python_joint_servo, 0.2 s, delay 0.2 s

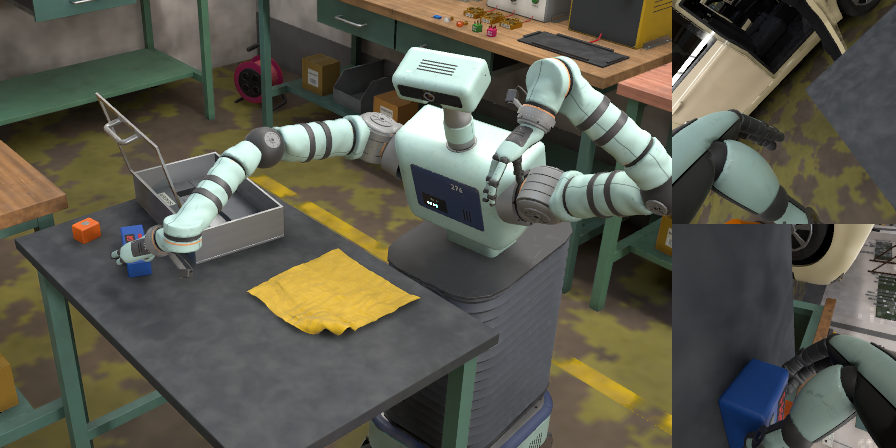R joints 117 44 -124 46 -137 96 -164, 717 -418 855, -39 -66 -64, 86 -51 0, 45, tips 12 3 105, 17 61 105, 3 61 106. L joints 160 100 -80 114 157 -132 98, 404 288 1166, 0 0 -100, -100 0 0, 81, tips 13 10 103, 18 -89 104, 3 -90 105. Torso joints 102. Base. Camera 1595 976 1865, -64 -58 -50, -68 73 1
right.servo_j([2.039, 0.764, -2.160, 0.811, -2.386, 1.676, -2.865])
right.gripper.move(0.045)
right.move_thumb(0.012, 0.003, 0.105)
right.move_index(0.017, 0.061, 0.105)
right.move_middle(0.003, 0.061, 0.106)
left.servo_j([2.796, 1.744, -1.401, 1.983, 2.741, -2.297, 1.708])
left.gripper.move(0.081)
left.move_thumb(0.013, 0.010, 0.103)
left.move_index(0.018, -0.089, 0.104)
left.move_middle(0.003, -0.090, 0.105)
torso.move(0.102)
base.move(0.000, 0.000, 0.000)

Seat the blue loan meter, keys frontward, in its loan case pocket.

right.servo_j([2.060, 0.652, -2.165, 0.781, -2.370, 1.729, -2.874])
right.gripper.move(0.031)
right.move_thumb(0.015, 0.031, 0.101)
right.move_index(0.017, 0.044, 0.101)
right.move_middle(0.004, 0.051, 0.103)
